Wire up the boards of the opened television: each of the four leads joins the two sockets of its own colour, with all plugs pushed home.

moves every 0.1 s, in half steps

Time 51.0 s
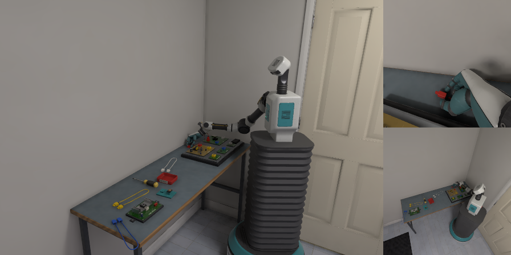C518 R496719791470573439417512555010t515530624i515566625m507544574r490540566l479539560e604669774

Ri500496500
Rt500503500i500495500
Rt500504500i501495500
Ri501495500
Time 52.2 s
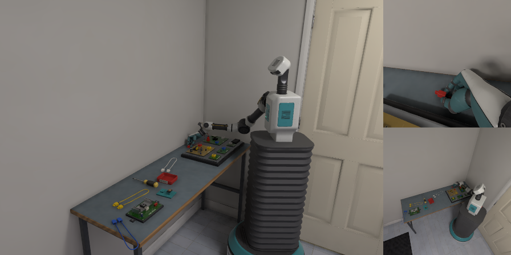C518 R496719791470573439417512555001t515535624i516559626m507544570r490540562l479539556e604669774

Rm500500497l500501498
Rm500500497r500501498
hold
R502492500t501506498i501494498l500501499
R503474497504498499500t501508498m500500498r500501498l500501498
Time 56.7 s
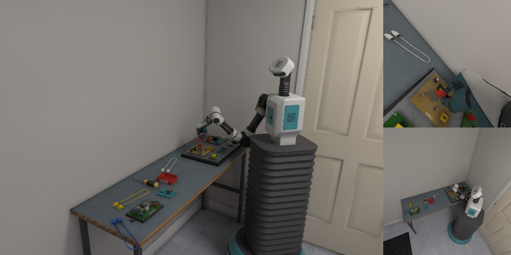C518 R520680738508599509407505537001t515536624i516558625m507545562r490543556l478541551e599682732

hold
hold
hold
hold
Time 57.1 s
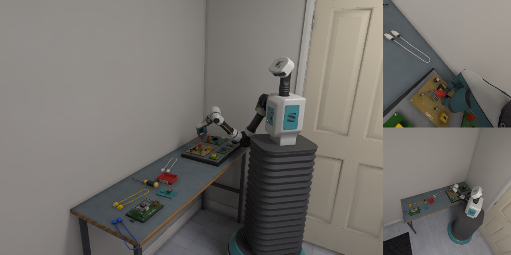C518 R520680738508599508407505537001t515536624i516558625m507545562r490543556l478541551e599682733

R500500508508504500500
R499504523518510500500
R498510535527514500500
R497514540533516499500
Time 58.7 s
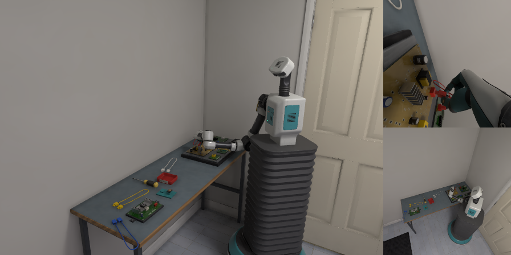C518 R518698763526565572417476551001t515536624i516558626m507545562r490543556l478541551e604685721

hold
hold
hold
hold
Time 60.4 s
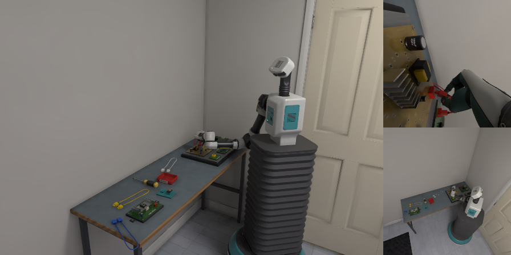C518 R519701774520564574415473546000t514536624i516558626m507545562r490543556l478541551e609685732

R509500496502500498500
R503500493505500487500
R494500493506502474500i501492497
R488500492507502468500t501510497i502491497
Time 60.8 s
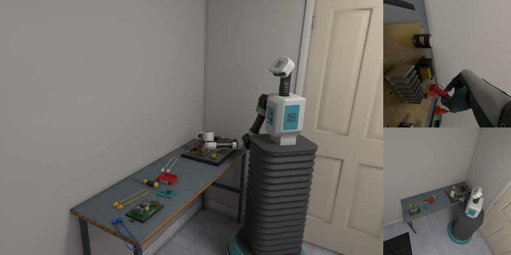C518 R519701774528559576413482546001t515536624i516559625m507545562r490543556l478541551e607685730

R487500495507502470500t501508497
R491500496506502480500t501509497
R495500497500502492500t501511497i501488496
R500498498486502503500t502513496i502486495
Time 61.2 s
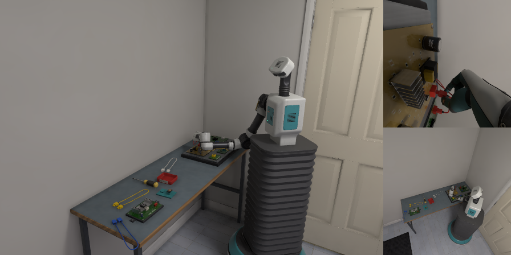C518 R517701773535553577412491547000t514537624i516559625m507545562r490543556l478541551e600683728

R500496500475502508500t503514495i503485494
R500494500468502511500t503516494i503483493
R500494498466504512500t503517494i503481493
R500496498466504512500
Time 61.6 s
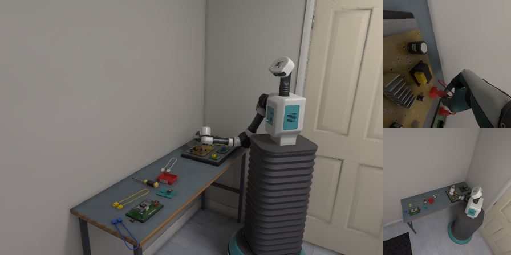C518 R517701773532571563414495550000t514537624i516559626m507545562r490543556l478541551e600682732

R500494498466502514500
R502496500469500515500t504517494i503481492
R502496502469500517500
R505496503469500517500
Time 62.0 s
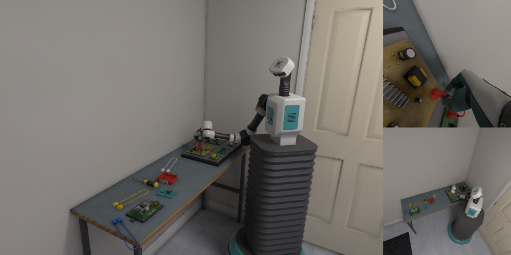C518 R517701773524585546414497551000t514537624i516558625m507545562r490543556l478541551e602681740

R505498503469498517500
R504498501470498519500
R502498502470500519500
R502498502471500517500
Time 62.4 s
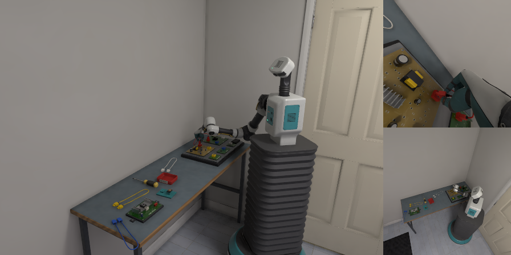C518 R517701774514595529414496551000t514537624i516558625m507545562r490543556l478541551e609676754

R504498501473498514500
R502498500480498511500
hold
R499500496
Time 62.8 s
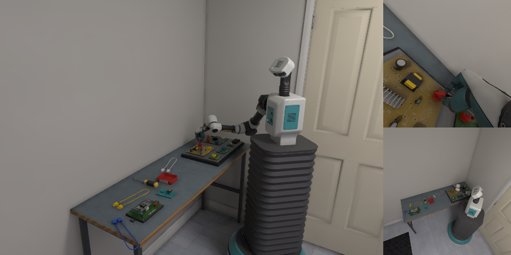C518 R517701774507598516414497551000t514537624i516558625m507545562r490543556l478541551e613670765

hold
hold
hold
hold
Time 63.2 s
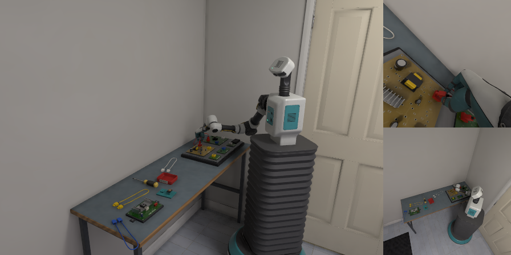C518 R517701774507598516414497551000t514537624i516558625m507545562r490543556l478541551e614670765

hold
hold
Rt505518493i503482493
hold
hold
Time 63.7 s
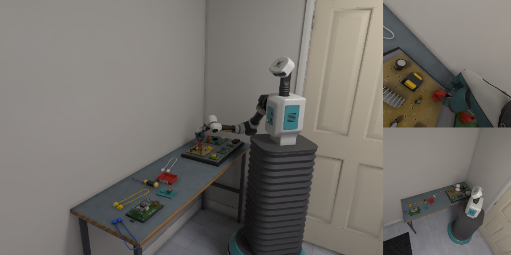C518 R517701774507598516414497551000t514537624i516558625m507545562r490543556l478541551e614670765

hold
R502498498
R502494500
R502486500502500500500
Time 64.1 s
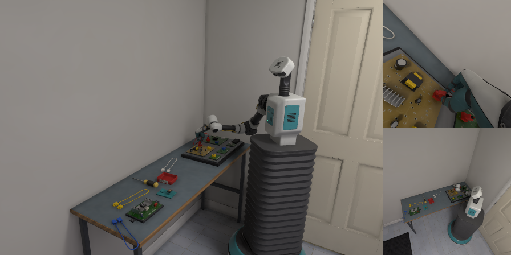C518 R518701774507598516414498551000t516537624i516558625m507545562r490543556l478541551e614670766

R500476500t503512496i502487496
R500468498t502507498i501492498
R502468498
R502478498
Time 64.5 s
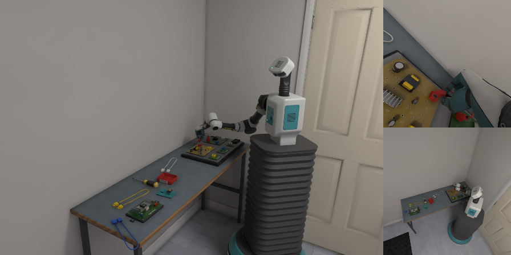C518 R518696774507598517414497551000t516536624i516559626m507545562r490543556l478541551e613668768

hold
R500496498
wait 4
R500498498
hold
hold
hold
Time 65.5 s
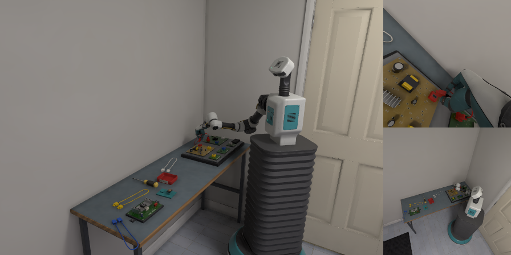C518 R517695774507598517414497551000t516536624i516559626m507545562r490543556l478541551e613668768

R502496489514498497500
R502498481527496494500t500508498i502491497
R504502472537496492500t500509497i502490496
R504504472541496489500
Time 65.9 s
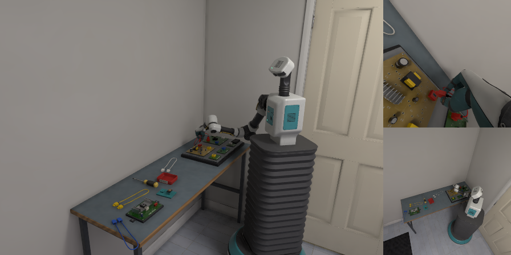C518 R518696771510593535413491548000t516536624i516558625m507545562r490543556l478541551e610676755

R504506474541496489500t501511496i502489496
R503508479539496489500t501509497i501491497
R506512480539496491500t501508498
R504512483535496492500
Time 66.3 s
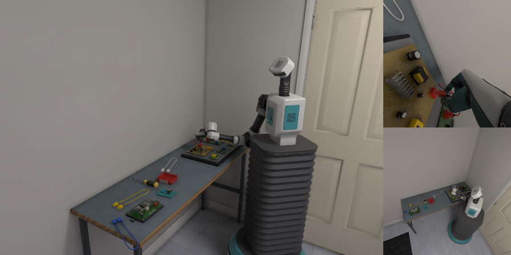C518 R519698768515579559410486542001t515536624i516558625m507545562r490543556l478541551e609684737

R503506487523498495500t501509497
Rt501509497
hold
R502498500
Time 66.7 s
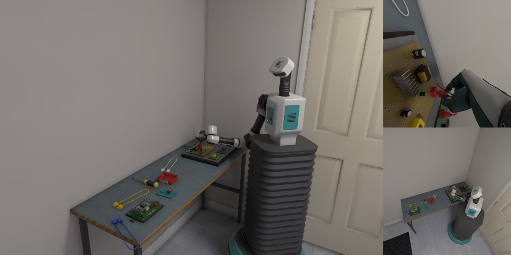C518 R519698767516575565410484541001t515536624i516558625m507545562r490543556l478541551e610685732

hold
hold
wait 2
R497500507503504503500
R495504513506506507500
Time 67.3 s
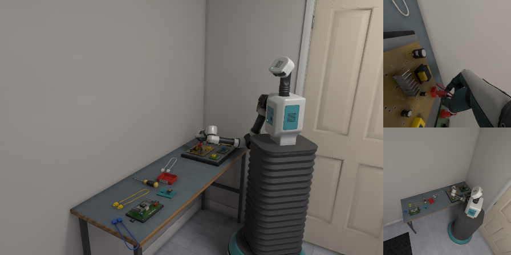C518 R519698767516575565410484541001t515536624i516558625m507545562r490543556l478541551e610685732

R494506518508506506500
R496506517505506503500
R496504519
R500504518
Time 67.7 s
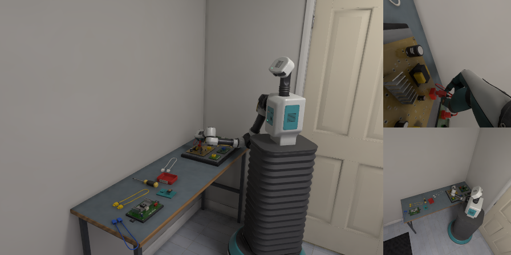C518 R518700772517573567413480544001t515536624i516558625m507545562r490543556l478541551e609684734

R503504514
R508502506
R510500498
R509500494
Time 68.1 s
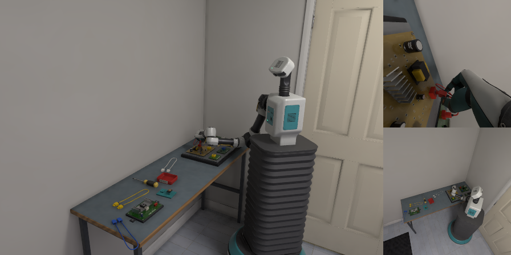C518 R519701774517573567413480544001t515536624i516558625m507545562r490543556l478541551e610684736

R503500493502500489500
R495500495503500477500
R489500496502502471500
R489500496502502473500t500509497
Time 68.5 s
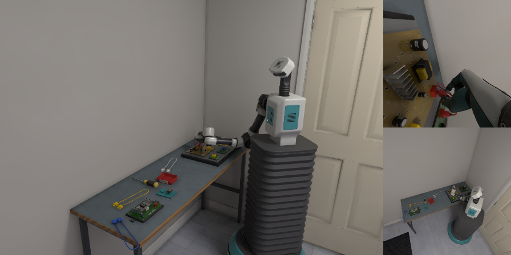C518 R518701773526569567411490544001t516536624i516558625m507545562r490543556l478541551e605684733

R493500497500500482500
R498500498498500492500t501511497i502489497
R500498500489502505500t501513496i502487496
R502496500478506511500t502515495i503485494
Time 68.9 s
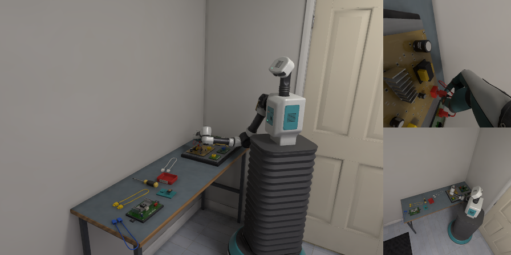C518 R517701773531569566411497545000t515537624i516559626m507545562r490543556l478541551e601683733

R500496500471506515500t502516494i503482493
R500496500469506515500t503517493i504481492
R500496500467506516500i503481493
R502496502467504518500
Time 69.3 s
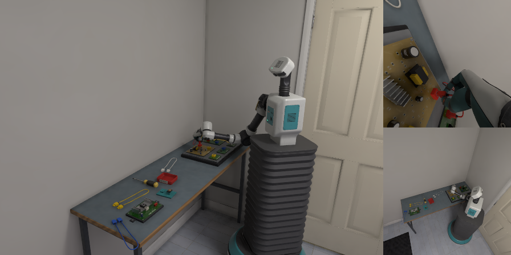C518 R516701773526584548413498549000t514538624i518559626m507545562r490543556l478541551e602681740

R505498503469502517500t504516494
R505498503471500517500t504515495i503483493
R505498503469500517500t505516494i504481492
R505498503469500517500t503517494
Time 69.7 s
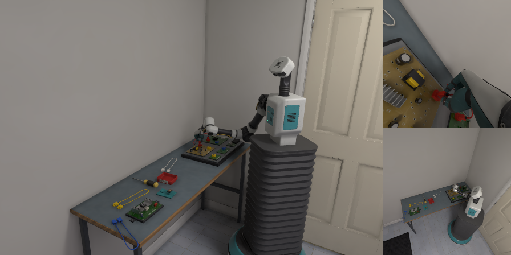C518 R517701773515594529414498550000t514537624i516558625m507545562r490543556l478541551e608677753

R505498503469500517500
R505498503471500517500
R504498499482500510500
R502500498
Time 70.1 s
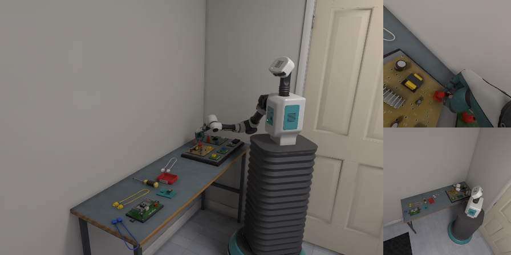C518 R517701774505599512414499551000t512538623i520558625m507545562r490543556l478541551e615668768

hold
hold
R502498498
R502494500
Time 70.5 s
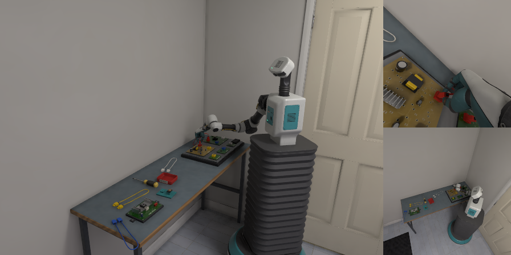C518 R517701773505599511414499551000t511538623i520558625m507545562r490543556l478541551e615668768

R502486500
R500478500
R500470498t505511497i499488496
R500468498t504507498i497492497
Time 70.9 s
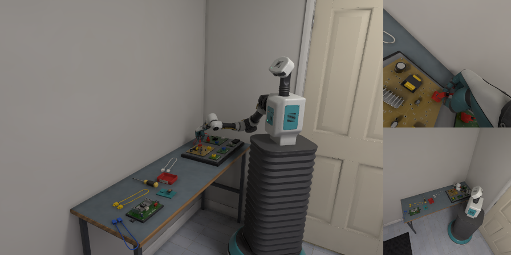C518 R517698773505599511414499551000t511537624i519557625m507545562r490543556l478541551e614666770

R500478498
Rt504508498
hold
R502496498
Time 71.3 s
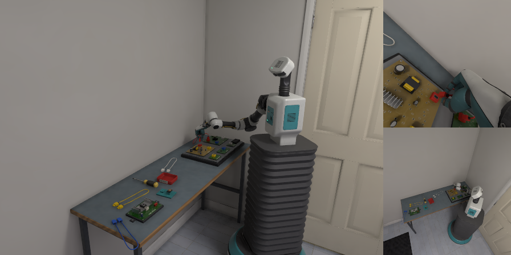C518 R517696773505599511414499551001t513536624i516558625m507545562r490543556l478541551e614664772

hold
hold
hold
R499502496511504502500
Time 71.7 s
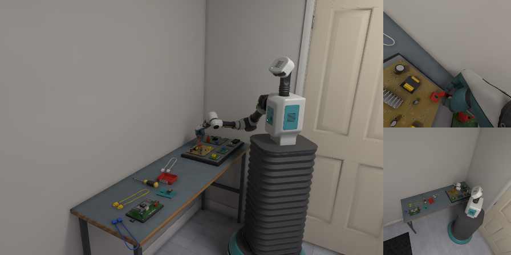C518 R517696774505599512414499551001t513536624i516558625m507545562r490543556l478541551e614664772

R498506492519508502500
R499512486525510501500t502510497i501490497
R499510486527510502500t502509497i501491497
R501512485527512502500i502490497
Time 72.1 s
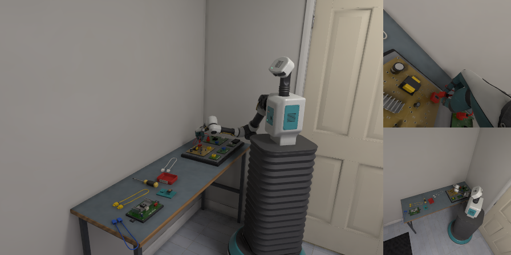C518 R517698772505596528418488556001t513536624i516558625m507545562r490543556l478541551e612675757

R502510489523510501500i501491497
R500504492515506501500
Ri501491497
hold
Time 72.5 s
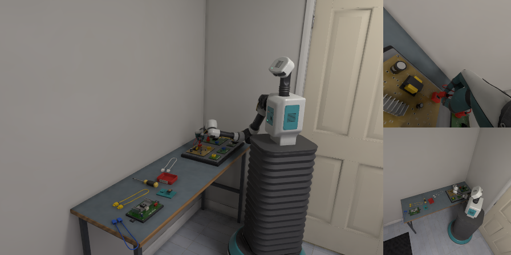C518 R517699771506593536420483557001t513536624i516558625m507545562r490543556l478541551e611680747

R502498500
hold
R504498499
R507500503500498500500
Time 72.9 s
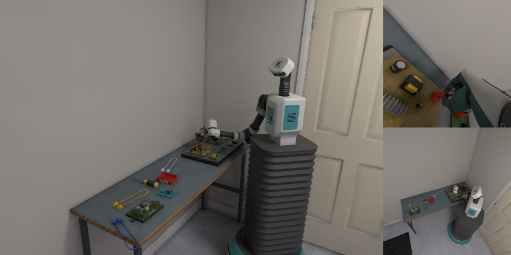C518 R517700772506593536420483557001t513536624i516558625m507545562r490543556l478541551e611680748

R507504505500496500500
R503504505501498496500
R498502502501500494500
R496500501500500492500
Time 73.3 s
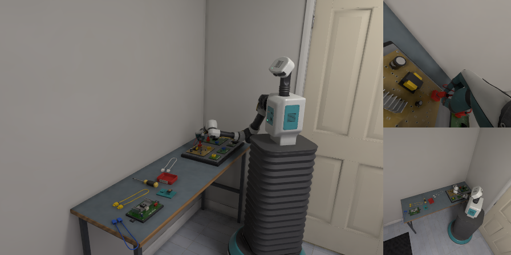C518 R518701773508593536419485556001t513536624i516558625m507545562r490543556l478541551e611680749

R498502500500500490500
R498502500501502487500
R497500497501502487500
R497500497501500487500
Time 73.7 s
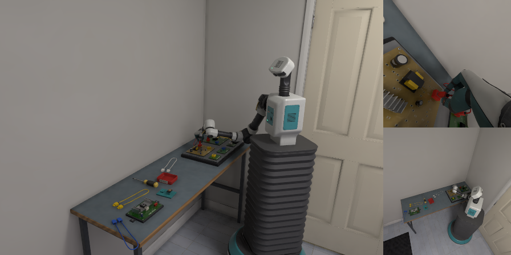C518 R517701773516592537418492557001t513536624i516558625m507545562r490543556l478541551e607680747

R499502496502500489500
R499504496500500492500
R499502496501500494500i502490497
Rt503511497i502488496
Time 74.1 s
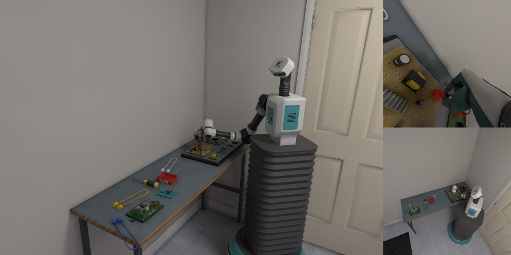C518 R517702773521590537418496557000t513536624i516558626m507545562r490543556l478541551e604680745

Rt503513496i502486495
Rt503515495i502485494
Rt504517494i503483493
R502502500498500500500t504518494i504481493
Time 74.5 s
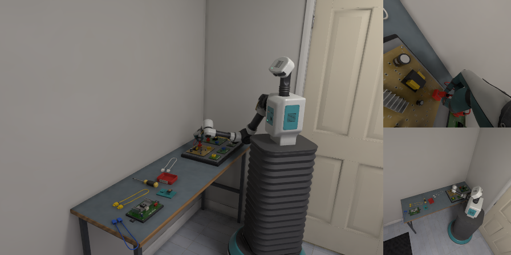C518 R517702773521590537418496557000t513537624i516558625m507545562r490543556l478541551e604680744

R502500502489500505500i503482493
R503500503480498511500
R505500503474496514500i501481492
R505500503473496514500
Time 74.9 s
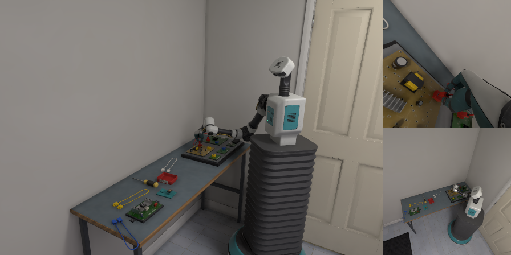C518 R517702773514596525417497556000t512537624i516558625m507545562r490543556l478541551e607677752

R503502505473498514500
R503502503474498512500
R502502500481498508500
hold
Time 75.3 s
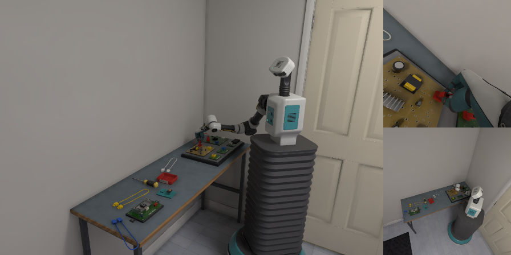C518 R517702774507599512416499555000t512537624i516558625m507545562r490543556l478541551e613670765

hold
hold
R499504496503500495500t506525489i505474488
R497506495508500490500t506527488i505472487
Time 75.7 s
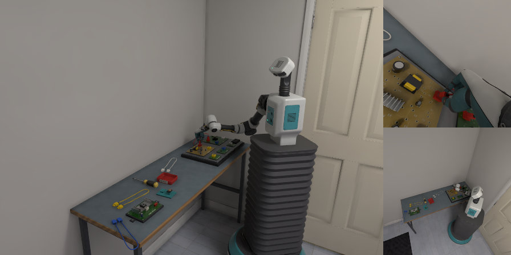C518 R517702774508599512416500555000t512537624i516558625m507545562r490543556l478541551e612670765

R496508493t506528487i506472486
R498510492i505471486
R501512496
R501518496
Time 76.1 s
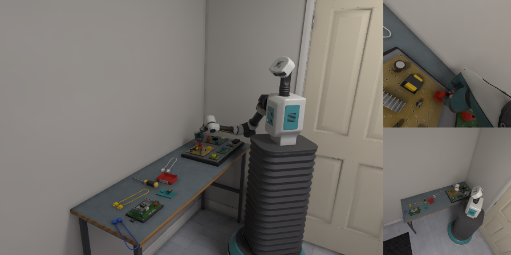C518 R516702773511598516416500555000t511539623i516559626m507545562r490543556l478541551e610672761

R503534495
R505552493
R505552495
R503538497
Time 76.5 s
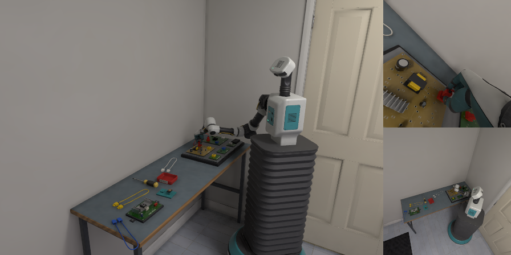C518 R516705773510598516416499555000t511540622i516559626m507545561r490543556l478541551e611674759

hold
hold
R504514499500500498500
R504502499
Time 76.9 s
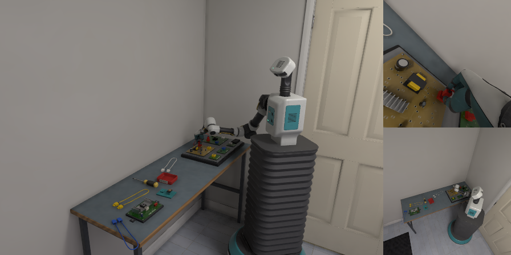C518 R516705773509598517416499555000t511540623i516559626m507545561r490543556l478541551e611674758

R502500500500500500500
R503502497500500500500
R503502497
hold
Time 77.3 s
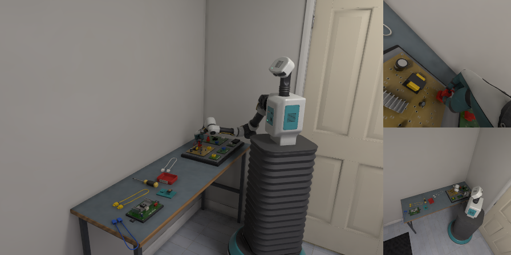C518 R516705773509598517417499555000t512539623i517559626m507545561r490543556l478541551e611674759

hold
R502500498t506523490i504472487m499500502r499500501
R502498500502500500500t505511496i502484493m500497504r500498503l501498502
Rt503497500i499498498m500499507r500499505l501498506
R502496500498500500500t503492501i499503499m500499508r500498505l500499505
R501484504491498504500t503492502i499503500m499501508r500499504l500499503
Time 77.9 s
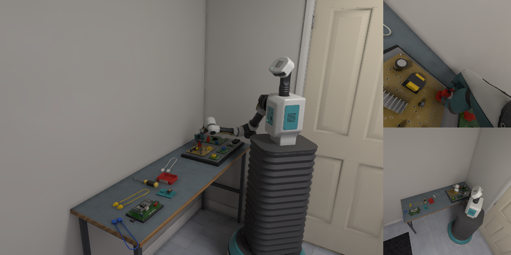C518 R516704773509598516417499555003t515534623i516562625m507543568r490541561l478540556e611674759

R497472507484496510500i499502500m499501507r500500502l500500502
R494466510478496511500t500498501m500501506r500500502
R494466508478496511500m500501506r500500502l501500502
R495474503485496507500i500499500m500501503r500500502
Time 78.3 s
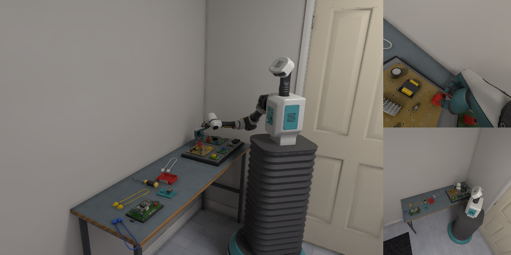C518 R515699775502600503415500553008t515530625i515564625m506544576r490541564l479539558e614663773

Ri500499500m499500500r500500502l500500502
Ri500499500m500500498l500500501
R500496498r500499501
hold
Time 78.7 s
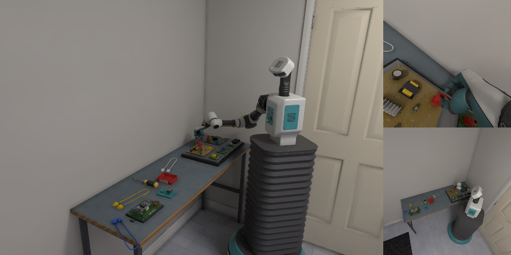C518 R515698775501600502415500552008t515531625i515562625m506544574r490540566l478539559e615660776

hold
hold
hold
hold
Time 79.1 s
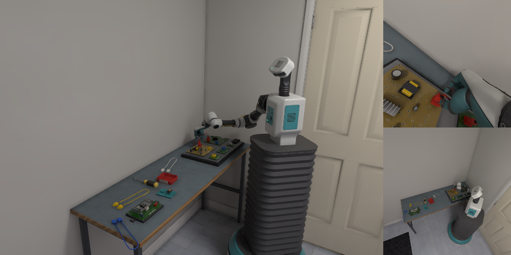C518 R515698775501600502415500552008t515531625i515562625m506544574r490540566l478539559e615660776

R501498494t500503500i500498500
R500498492t500507498i501495499
R498498492t500506499i501495500
R499498496t500505500i501496500
